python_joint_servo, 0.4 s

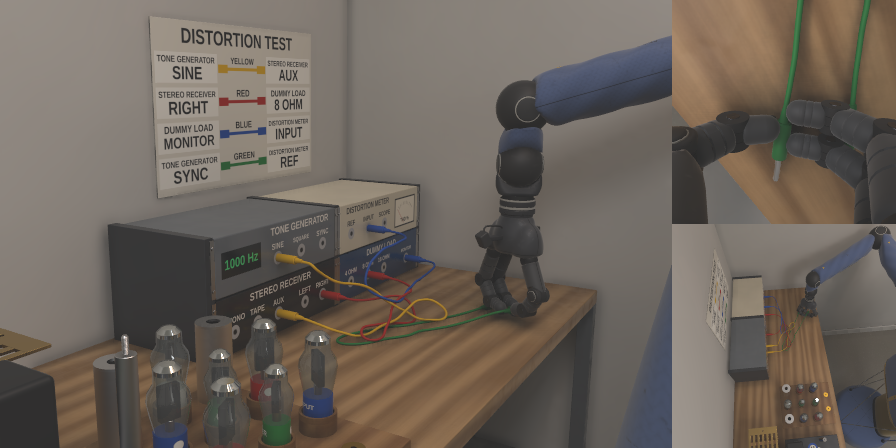R joints 115 68 -128 112 -72 2 149, 638 -514 12, 1 0 -100, 96 -29 1, 5, tips 0 -15 157, 15 11 159, -15 13 160. Torso joints 676. Base. Camera -6 528 403, 71 -68 -19, -69 -72 0
arm.servo_j([1.998, 1.184, -2.232, 1.960, -1.265, 0.035, 2.595])
arm.gripper.move(0.005)
arm.move_thumb(0.000, -0.015, 0.157)
arm.move_index(0.015, 0.011, 0.159)
arm.move_middle(-0.015, 0.013, 0.160)
torso.move(0.676)
base.move(0.000, 0.000, 0.000)

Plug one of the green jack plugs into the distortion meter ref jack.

arm.servo_j([2.063, 1.150, -2.228, 1.949, -1.312, 0.096, 2.331])
arm.gripper.move(0.000)
arm.move_thumb(0.000, -0.002, 0.150)
arm.move_index(0.015, 0.000, 0.153)
arm.move_middle(-0.015, 0.000, 0.153)
torso.move(0.677)
